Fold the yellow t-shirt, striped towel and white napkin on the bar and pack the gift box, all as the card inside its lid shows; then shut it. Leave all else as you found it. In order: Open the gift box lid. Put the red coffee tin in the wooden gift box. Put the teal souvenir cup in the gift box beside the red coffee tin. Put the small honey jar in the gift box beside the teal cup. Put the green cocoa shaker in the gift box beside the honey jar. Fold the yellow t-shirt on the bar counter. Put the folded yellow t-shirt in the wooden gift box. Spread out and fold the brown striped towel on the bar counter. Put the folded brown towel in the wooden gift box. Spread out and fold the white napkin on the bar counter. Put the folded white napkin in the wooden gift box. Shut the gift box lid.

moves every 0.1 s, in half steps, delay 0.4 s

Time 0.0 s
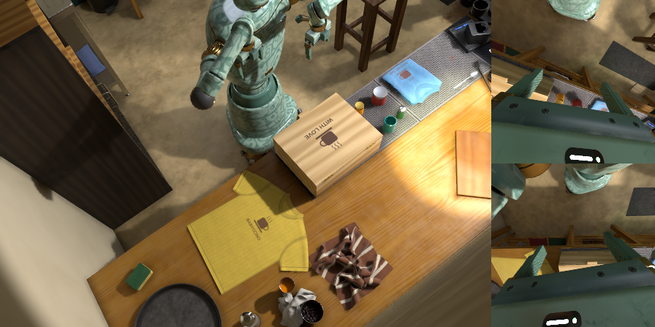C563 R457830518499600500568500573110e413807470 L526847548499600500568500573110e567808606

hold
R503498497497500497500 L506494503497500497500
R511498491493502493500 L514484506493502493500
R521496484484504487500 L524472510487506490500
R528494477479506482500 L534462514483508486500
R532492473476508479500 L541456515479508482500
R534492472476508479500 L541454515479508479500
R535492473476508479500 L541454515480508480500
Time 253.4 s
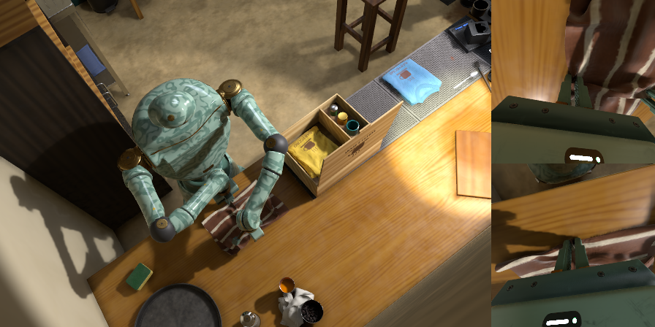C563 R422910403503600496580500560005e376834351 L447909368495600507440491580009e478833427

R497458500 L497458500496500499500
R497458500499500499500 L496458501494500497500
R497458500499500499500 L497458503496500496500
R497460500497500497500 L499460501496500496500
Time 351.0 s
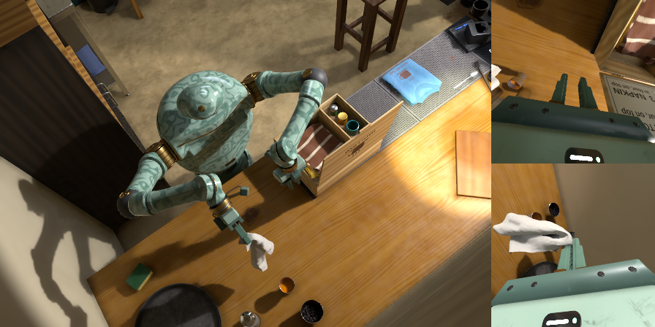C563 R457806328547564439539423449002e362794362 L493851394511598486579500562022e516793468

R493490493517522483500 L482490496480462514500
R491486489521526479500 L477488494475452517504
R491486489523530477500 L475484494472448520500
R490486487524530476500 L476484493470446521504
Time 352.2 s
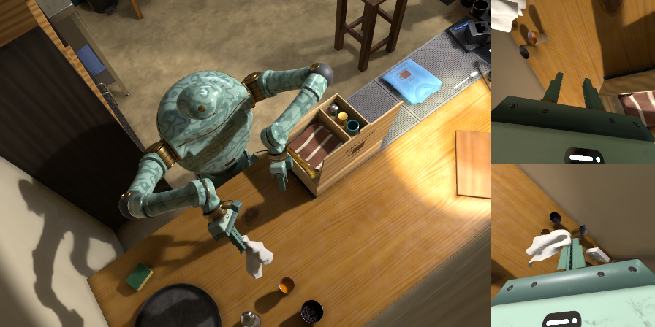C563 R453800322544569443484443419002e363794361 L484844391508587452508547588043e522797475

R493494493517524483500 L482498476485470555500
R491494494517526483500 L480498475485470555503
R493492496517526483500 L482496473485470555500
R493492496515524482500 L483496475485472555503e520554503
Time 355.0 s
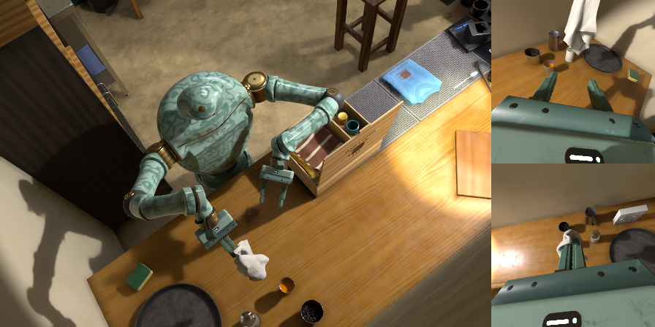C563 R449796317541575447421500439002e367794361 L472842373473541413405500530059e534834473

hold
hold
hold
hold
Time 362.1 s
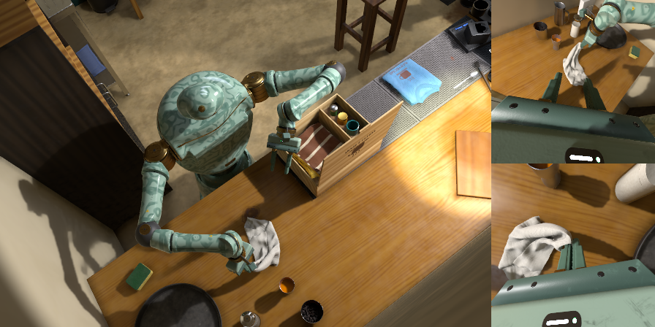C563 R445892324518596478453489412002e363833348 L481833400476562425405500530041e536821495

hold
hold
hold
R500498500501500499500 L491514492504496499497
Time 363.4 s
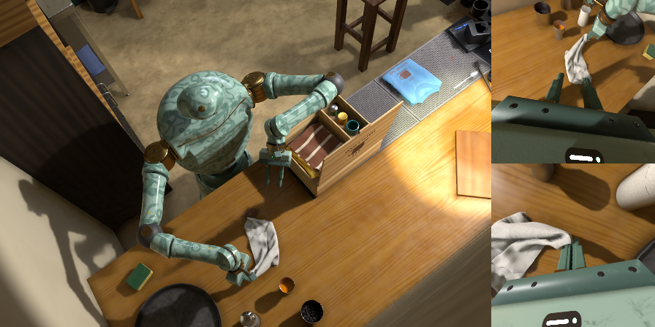C563 R442898318518597485462493408002e363836348 L473847391487572432401498517034e532818477

R499498501506498494500 L463568461523478500500e440508424
R497498500506498494500 L467568462524478501500e442518431
R497500500507500496500 L469570463524478504500
R497498500507500496500 L472568463525478506497
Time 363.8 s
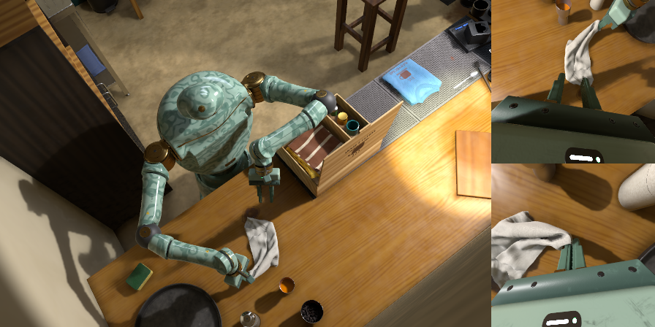C563 R442898318522597490463499407002e361837348 L465861381498582443400499503030e522817457

R496498501507498496500 L472570463525478506500
R496498499506498494500 L473568465525478506497
R497500500506498494500 L472568466525478506500
R497498500506498494500 L473566468524478507500
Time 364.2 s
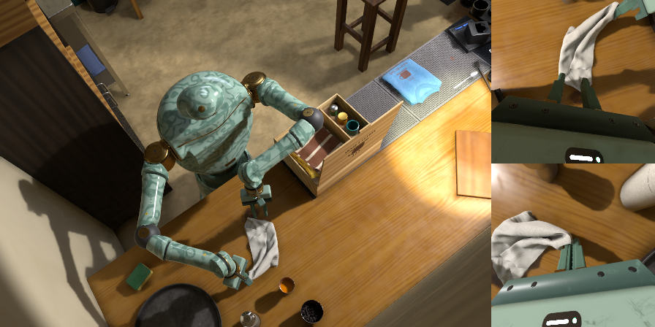C563 R442898318525597494464504407002e360838348 L458876373505591459401499487030e510820442

R496498501506498497500 L477554472520482506500
R497498500504500499500 L483538480514488503500
R499498501501500499500 L490518490507494501500
R500498503
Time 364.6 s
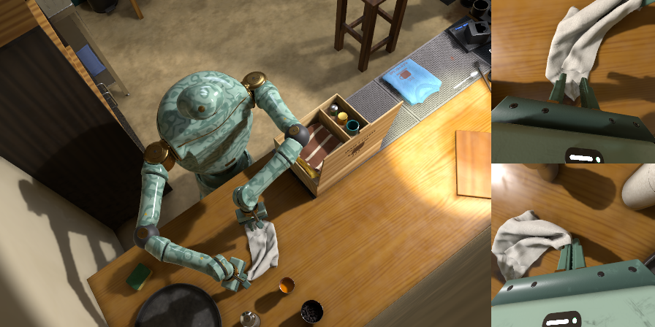C563 R441898318529596499465510407002e359840348 L452891365506598479404499471026e496828431

hold
hold
hold
hold
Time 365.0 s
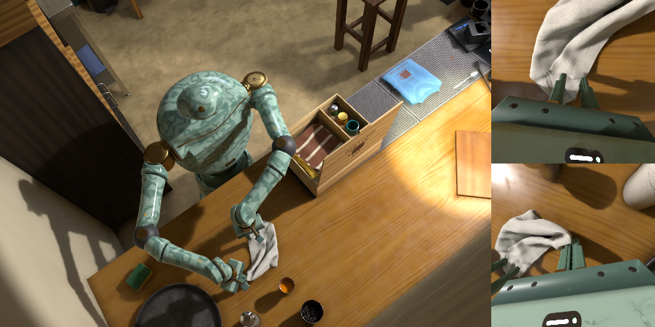C563 R440898318530595502466513407002e358840348 L449900360504599491408501461026e485835425

L499512496501510501500
L497526489504518501500
L494532486507524501500
L494528489507522501500
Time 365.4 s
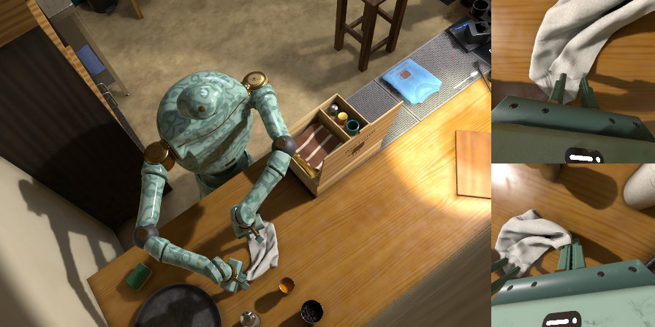C563 R440898318531595502466513407002e358840348 L449900360504599490408500461026e485835425

L497516494504514501500
L499506499501506501500
hold
hold
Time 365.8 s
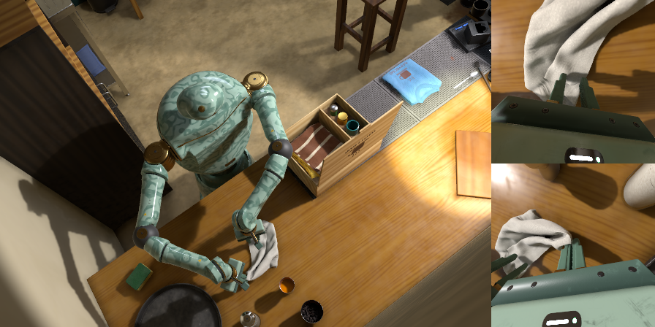C563 R440898318531595502466513407002e358840348 L448905358502600494404501474026e482838424

hold
L500500503
L499510501
L499520501
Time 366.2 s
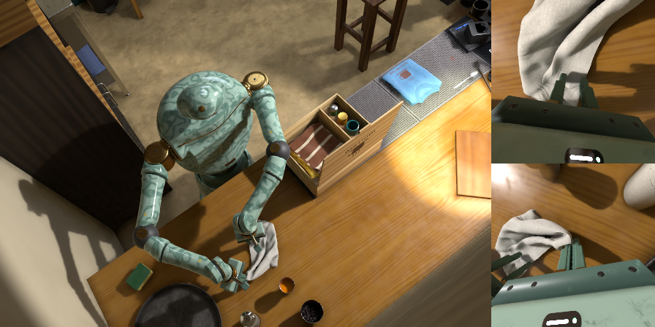C563 R440898318531595502466513407002e358840348 L448906357501600495402500478026e480839424

L499518501
L500512500
L500506500
L499508501
hold
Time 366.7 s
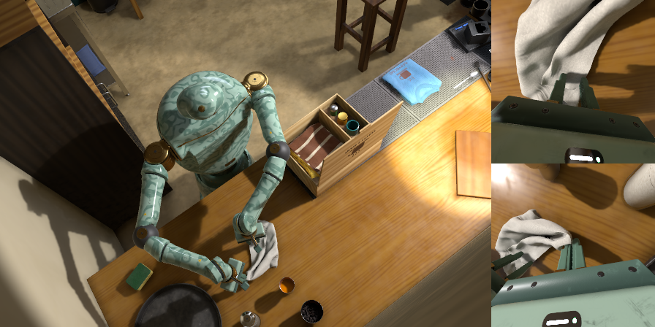C563 R440898318531595502466513407002e358840348 L448909358501600495402500478026e479841424

L501506501
hold
L500504500
hold
hold
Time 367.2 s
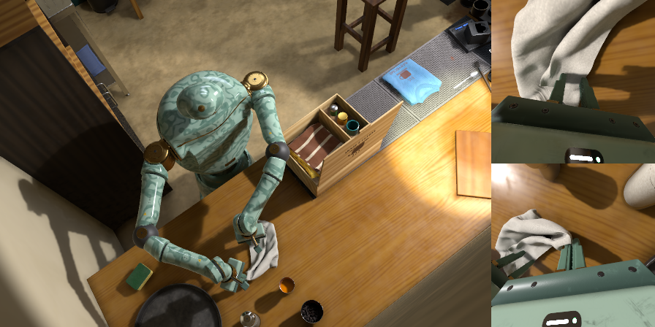C563 R440898318531595502466513407002e358840348 L448910358501600495402500478026e479841424

hold
L499506501499500499496
hold
L501504501500500497495
hold
L501506501
hold
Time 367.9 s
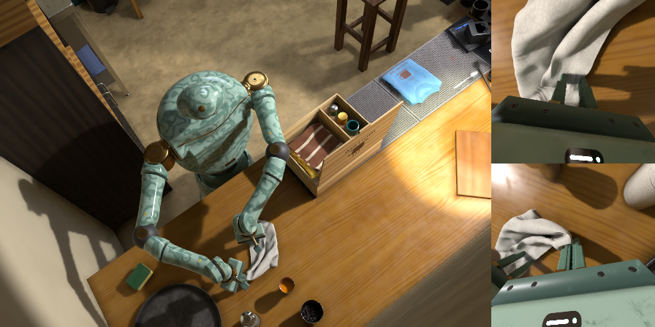C563 R440898318531595502466513407002e358840348 L448910358502600494402501478023e479841424

L501504501500500500496
hold
L500506500500498500497
hold
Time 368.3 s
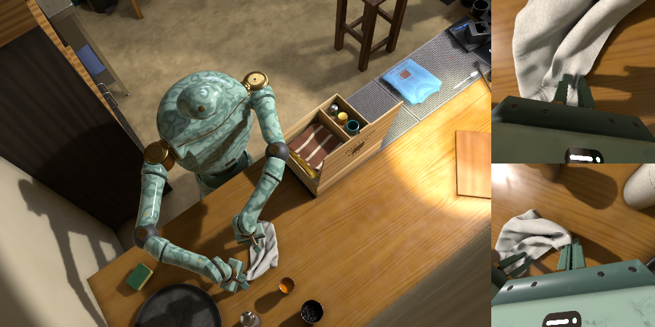C563 R440898318531595502466513407002e358840348 L448910358503600495402501478018e479841424

L501506501500500500494
L501504501500500500494
hold
L501506501
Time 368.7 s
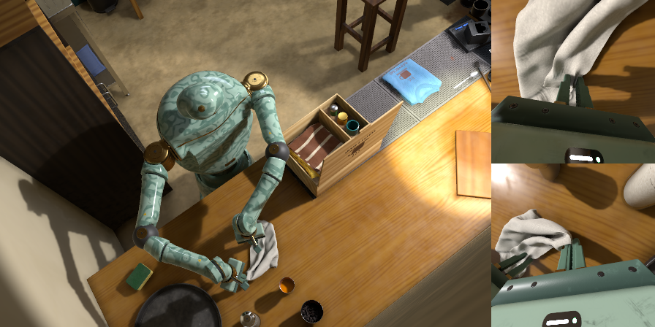C563 R440898318531595502466513407002e358840348 L448910357502600495403501477012e479841424

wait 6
L500504503
hold
L500506500
hold
hold
hold
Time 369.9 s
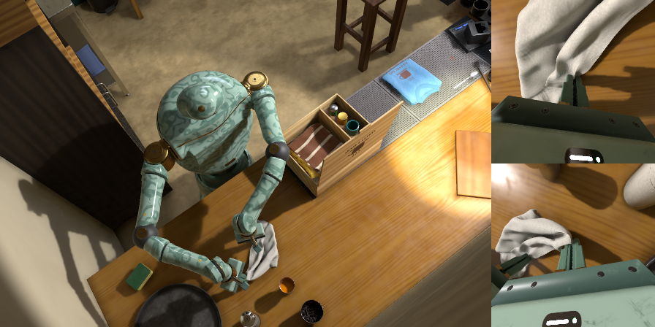C563 R440898318531595502466513407002e358840348 L448910358502600494403501477003e479841424

hold
hold
L501504501
hold
hold
L501506501
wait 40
R500492500500498500500 L501494501
R499482501500496500500 L501482504501502501500
R497470503500494500500 L504464507500504503500
R494464506499490499500 L507452510499506501500
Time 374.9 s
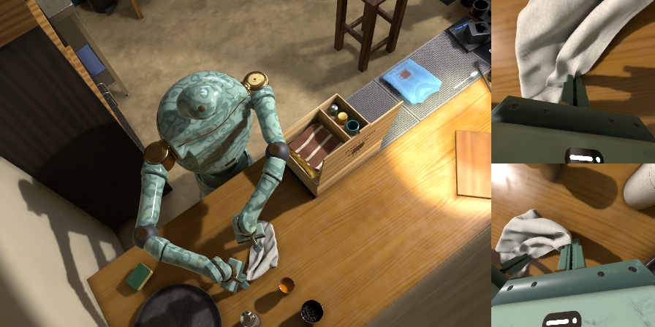C563 R440898318531595502466513407002e358840348 L448910358502600494403501477003e479841424

R490462507497488500500 L511446511497510500500
R489464509496488499500 L511448514499514499500
R489466509496488499500 L514450517499516499500
R487466507497488500500 L514452517497518500500
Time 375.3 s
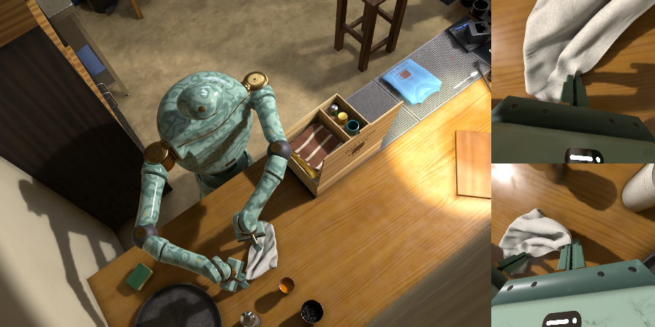C563 R440894318531595503469513406002e358839348 L448905358501600494402500479003e481839424

R489472506497488500500 L513458513499514501500
R492480506497492500500 L509470508500510500500
L503484506
R499496501
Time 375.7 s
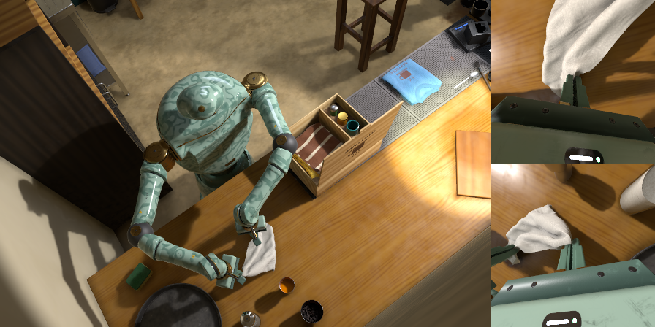C563 R438887319531595503478510403002e355835348 L451894361501600492401501489003e487831426

hold
hold
hold
hold
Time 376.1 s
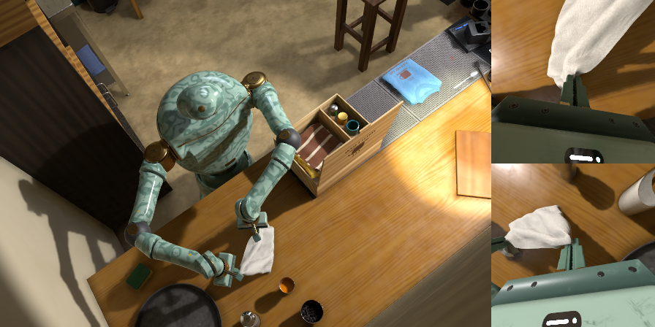C563 R436883320531595503482509402002e353833349 L453889363501600492400500495003e490827428

R500490506497494500500 L506490503497506500500
R501480510494488500500 L511480506496514499500
R503468517492480500500 L520466511496522499500
R503462523489476500500 L524458513496528496500
R504458524489474500500 L527452513496530496500
R503456525489474500500 L526452514494530497500
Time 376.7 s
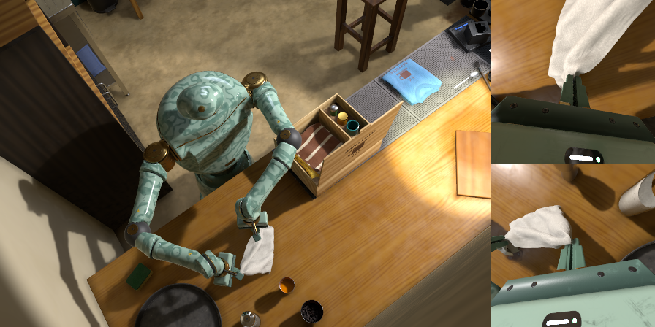C563 R437882320531595503485508402002e353833349 L453888363501600491400500498003e491827428

R504456524489474500500 L527452513494530497500
R504456524489474500500 L527452513493532496500
R506458525489474500500 L527454513494532494500
R506458525489474500500 L528454514494530494500
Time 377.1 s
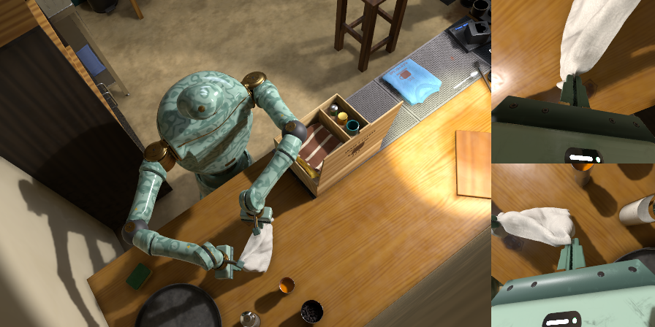C563 R437874325531595501502500400002e352829349 L458879365501599487402503518003e496821432

R507458527489476500500 L531454511494528494500
R510458527490476501500 L533454510491528494500
R511460528490476501500 L533456510491528494500
R511462528490476501500 L533458510491528494500
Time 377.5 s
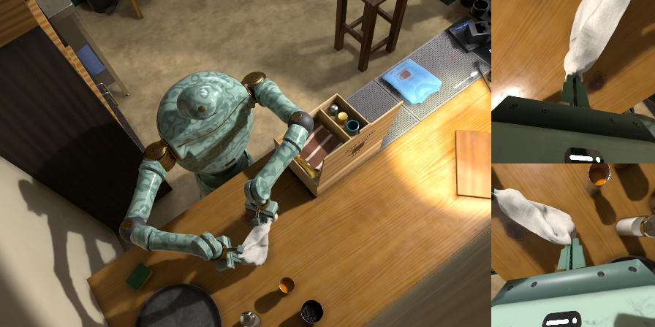C563 R439865329531595499520492402002e352825350 L464869368500598482408507540003e502815438

R510460530489476500500 L534456508491528494500
R510460530489476500500 L534456508491528494500
R510460530490476501500 L533456510493528493500
R511460528490476501500 L531458508493526493500
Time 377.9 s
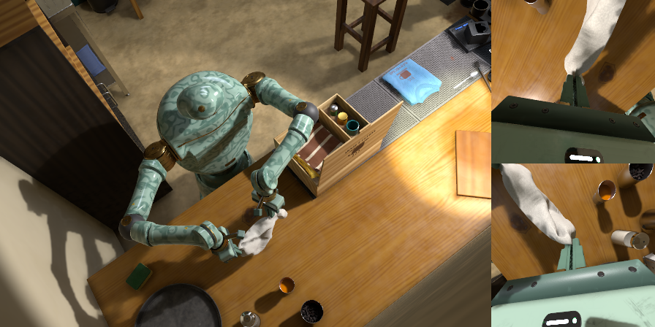C563 R441857335531595497537485408002e354820351 L471860370500597476419514557003e507810444

R509466523492480503500 L525464508494522494500
R506476517493486501500 L518474504494516497500
R503488508497492500500 L508486503
L501494501500502500500
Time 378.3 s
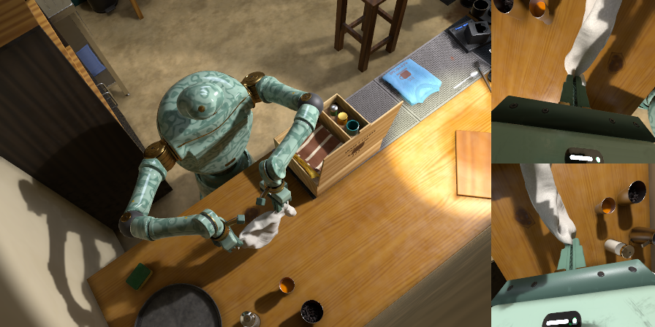C563 R443849341531595495552479418002e355815352 L478851371499596471433521571003e512806450

L499498501
R499498501
hold
hold
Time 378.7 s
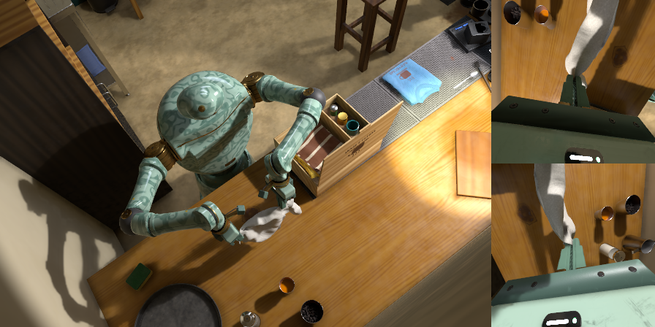C563 R444845343531595494560476424002e357812353 L481847372498595468440525576003e514804454

hold
hold
hold
hold
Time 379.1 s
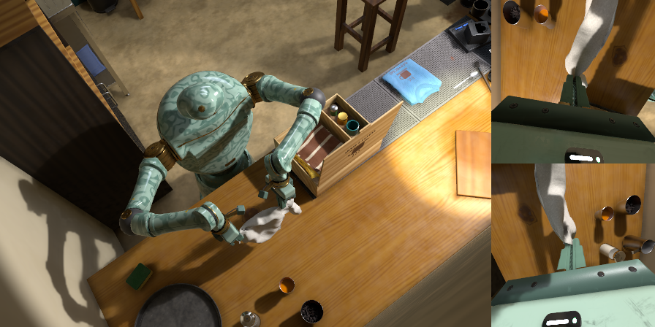C563 R444845344531595494560476424002e357812353 L481847372498595468440524577003e514804454

hold
hold
hold
hold
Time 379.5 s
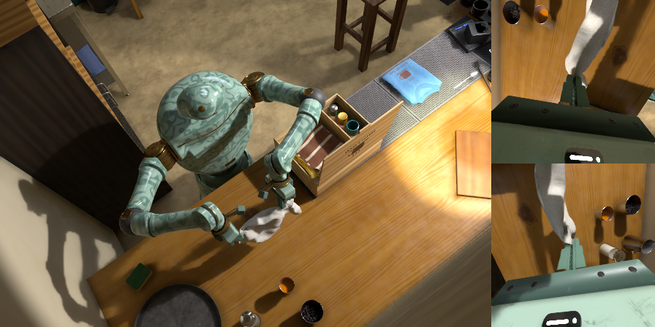C563 R444845343531595494560476424002e357812353 L481847372498595468440524577003e514804454

hold
hold
hold
hold
R503502494499500499500 L506504494499500499500
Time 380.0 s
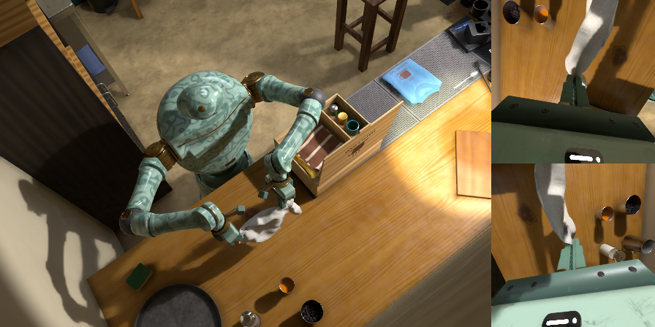C563 R444845343531595494560476423002e357812353 L481847372498595468440524577003e514804454

R508506486497500497500e501496501 L513508487497502497500
R514512474496500496500e507502499 L520512480494502497500
R518514467493500496500 L525514474494500497500
R521518465493502496500 L528516472494500494500
R520518466494502494500 L525518472494500494500
R508526480 L514526486
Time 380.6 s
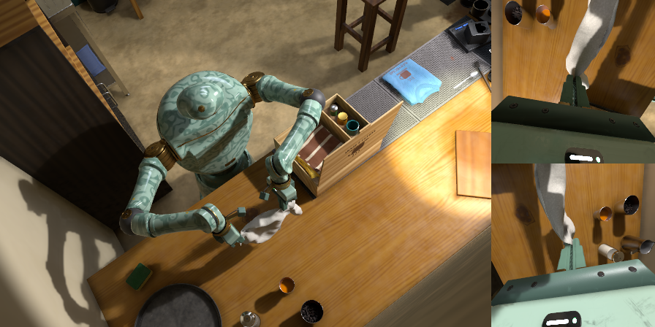C563 R445846341532595493559475424002e357812353 L483848370499594467441526577003e514805453

R500534497500500500500 L503534500501500501500
R493538507503500503500 L494538509503500503500
R489540514504500504500 L489540514504500504500
R485534521504500504500 L485534521504500504500
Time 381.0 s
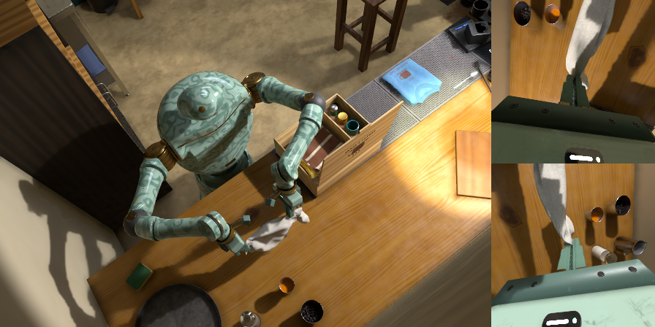C563 R449850334535593489558470424002e360814352 L489852365502593464442530576003e514808452

R480528528504500504500 L479528530506500503500
R476524533507500504500 L476524533507500504500
R475524534507498504500 L476524533507500504500
R475524531507498504500 L476524533506500506500
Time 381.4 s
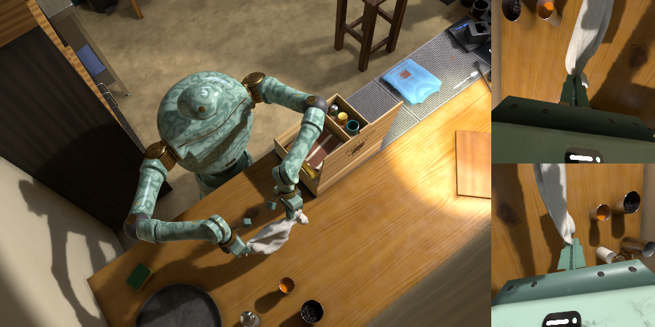C563 R448858336533594491559472424002e359818351 L487860366500594466441527576003e516812451

R476522533506500506500 L476522533506500506500
R475520534506500506500 L475518534504500504500
R473518535504500504500 L476516535506500503500
R473516535506500503500 L473516535506500503500
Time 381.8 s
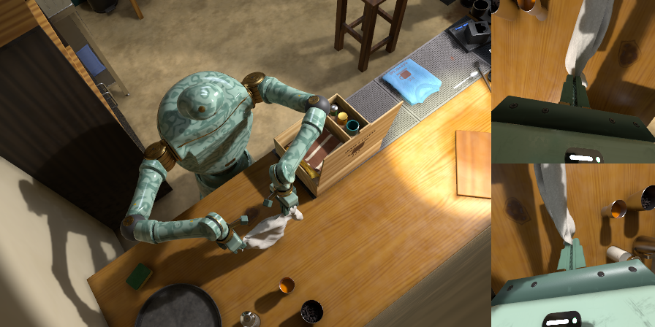C563 R443864342530595495560477423002e355821350 L483866373497595470441522577003e518814453

R473516535506500503500 L473518535506500503500
R473518535506500506500 L475518534504500504500
R473518535506500506500 L476518535506500506500
R475520534504500504500 L475518534506500506500
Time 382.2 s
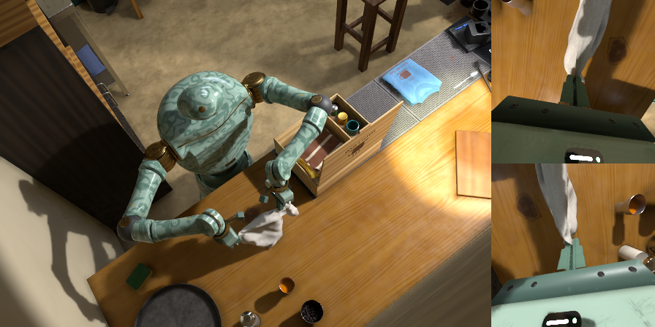C563 R438868349527596498560482422002e351822350 L477870380494596473440518578003e520815454

R476522533504500504500 L476522533506500503500
R477524531504498504500 L476524530506500503500
R477526531506498503500 L477526531506500503500
R476526530506500503500 L477526531504502504500
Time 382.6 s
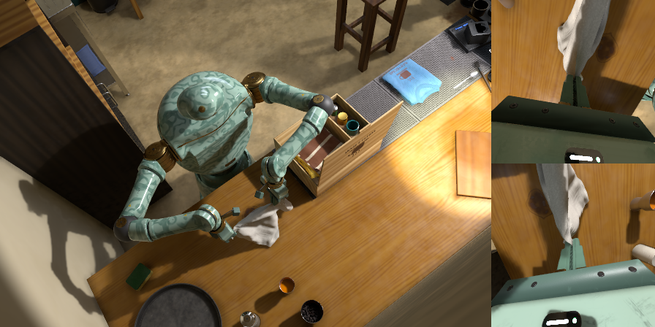C563 R432872356524597502560486421002e347824351 L472874387491597477439513578003e522817456

R476526530506500503500 L477526531504502504500
R477526531504500504500 L477526531504500504500
R479526530504500504500 L479526530506500503500
R482520524504500504500 L482520524506500503500
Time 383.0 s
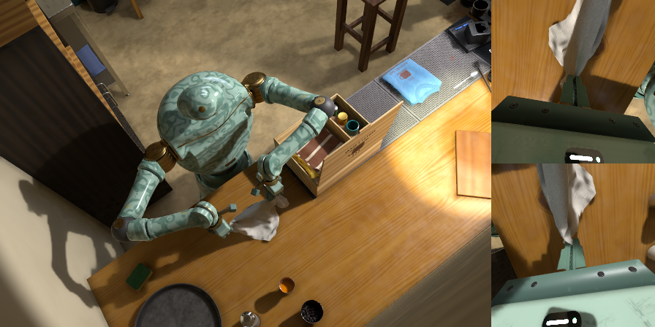C563 R427877362522597505561490421002e343827351 L467879393489597480439509579003e522820456

R486512517 L486514517
R493506510 L493506510
R499502504501500501500 L499502504
hold
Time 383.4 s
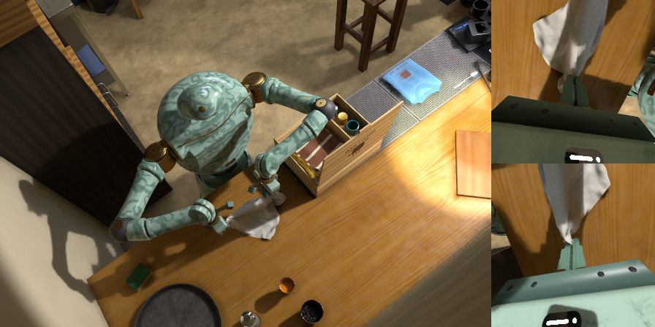C563 R423883368520598508561494421002e340830352 L462885399486598484439505579003e523823456

hold
hold
L499508501
L497522500501500499500
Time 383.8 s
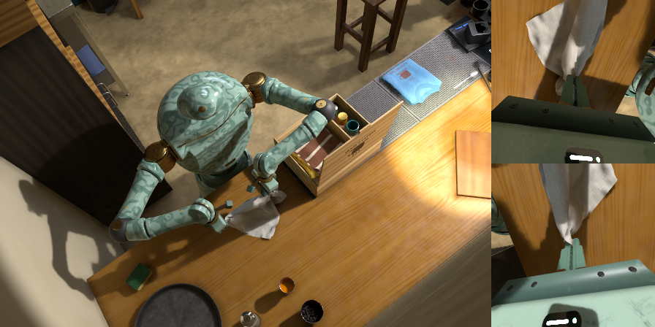C563 R422884370519598509561496421002e339831352 L461886401486598484439504579003e524824456

L494536500503500497500
L493544499504498496500
L493548499503498494500
L493548499503500494500
L494540500504500496500
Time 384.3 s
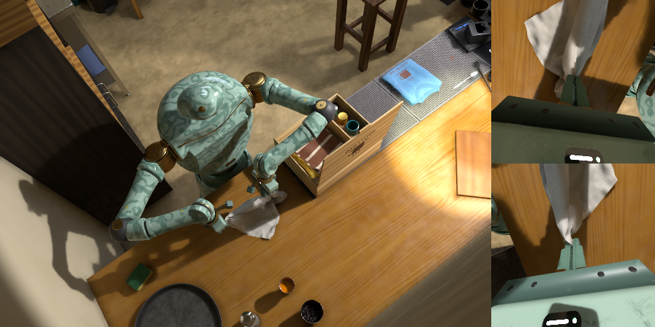C563 R422884370519598509561496421002e340831352 L461888401486598485439504579003e523825455

L497530500
L499514501
R499498501
hold
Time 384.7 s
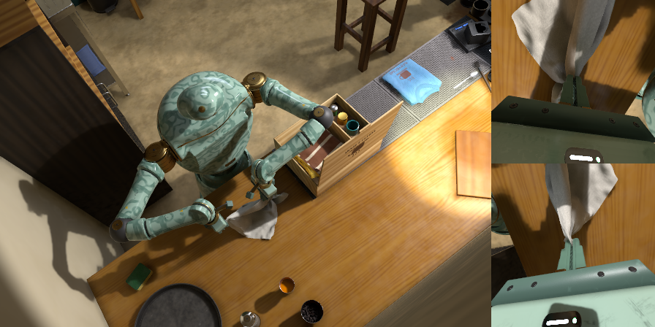C563 R422884370519598509561496421002e340831352 L459898400489599487439504579003e521830451

L501500501
hold
L501502501500500497512
hold
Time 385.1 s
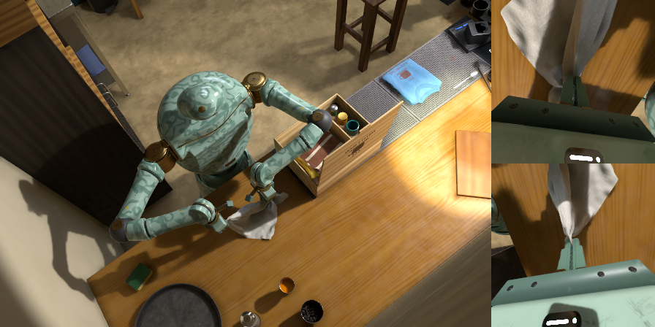C563 R422884370519598510561496421002e340831352 L459902400490599489439503579003e520832449

L501502501501500499516
L501502501501500499500
hold
hold
L500498500
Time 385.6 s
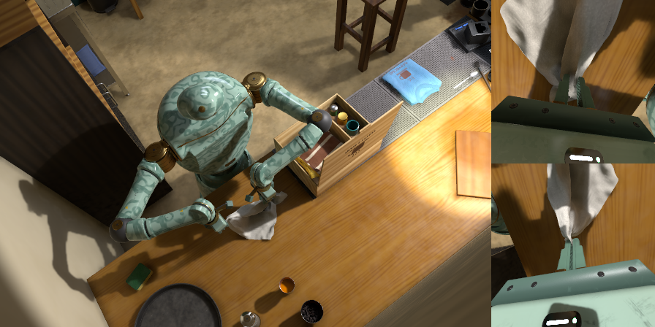C563 R422884370519598509561496421002e340831352 L459902400491599489439504579015e520832449

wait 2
R499500501499488499500 L501488499499504499500
R499502501496476496500 L504474496500510497500
R496506501493462496500e497494503 L510458493500516497500
R496508501490452496500 L511448489501520496500
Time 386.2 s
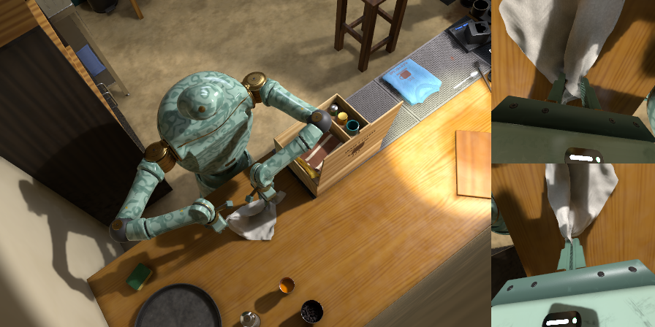C563 R422884370519598509561496421002e340831352 L459903400492599489439504579030e519832449

R497506503490448496500 L511450480501524496500
R496506501490446496500 L511458469503530494500
R496508501490446493500 L511478446503540494500
R496508501490448493500 L511494429504550493500
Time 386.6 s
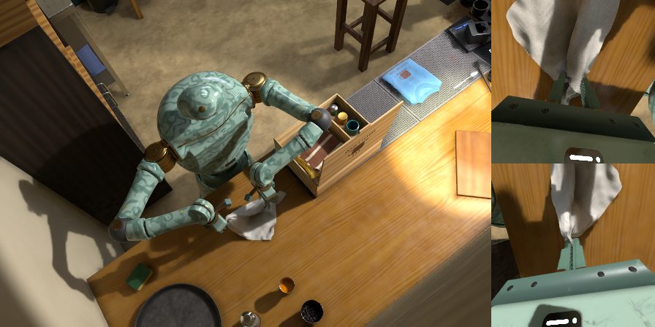C563 R421885370519598510573493432002e339830352 L460898399492599490444505583030e519828449

R496508501489446494500 L510502419504554493500
R497508500489446494500 L510504419504554493500
R499506501489446494500 L505514429503550494500
R497506503489448494500 L500526441501544493500
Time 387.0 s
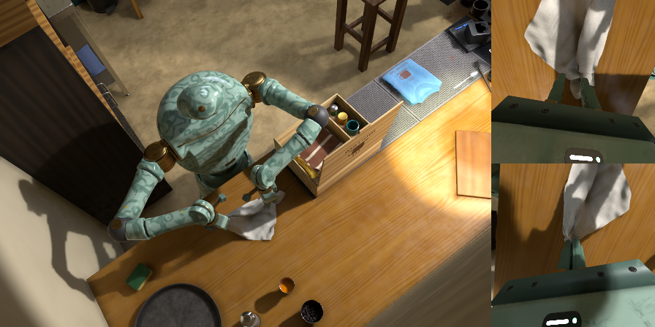C563 R421886370519598510592486464002e338830353 L463890392494600493464505593030e516822447

R497504503489446494500 L494536449500538494500
R499504501490448496500e500492500 L491540458501534496500
R499504501493458496500 L493536468500526497500
R499502501494468497500 L496526476500520497500
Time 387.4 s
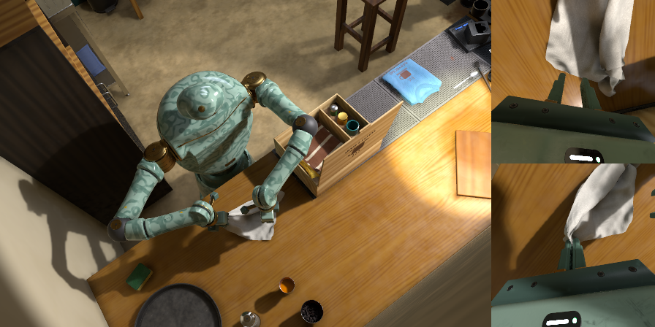C563 R420888370519598510598481503002e338830353 L465891376496600498501502600030e505822437

R497500503496482499500 L497514489
hold
L500500500499500499500
hold
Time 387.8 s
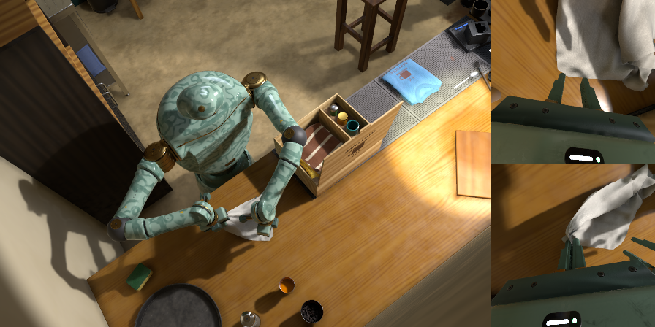C563 R420889370519598510590479539002e338830353 L464899367499600500525500597030e495828430

L499500501
L497512500500492500500
L496524499500482500500
R500500500 L494530500500478500500
